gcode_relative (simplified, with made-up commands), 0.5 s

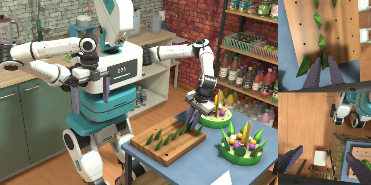R 303 -277 1107, 0 0 -100, 0 100 0, 128. L 454 173 903, -25 -2 -97, -97 -7 25, 22. Base. Camera 1262 -897 1752, -66 60 -46, 66 75 3

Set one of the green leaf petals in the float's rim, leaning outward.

T2 G91 G1 X-0.2 Y0.1 Z0.5 A0.0 B0.0 C0.0 S0.0
